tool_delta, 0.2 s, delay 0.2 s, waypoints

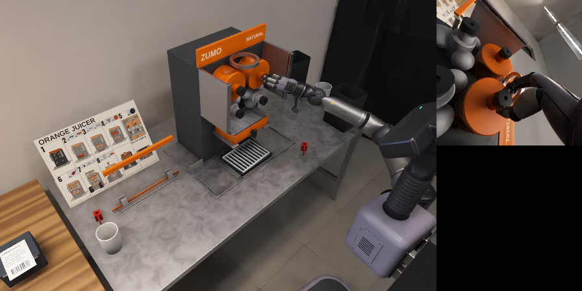R 188 648 1093, -66 0 75, -65 -50 -57, 27, tips 10 17 104, 20 57 105, 6 56 105, -9 37 47. Base. Camera 1775, 0 68 74, 100 0 0

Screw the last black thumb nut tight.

R501500499500500502502t500498500i500502500m500502500r500500500 B500499500
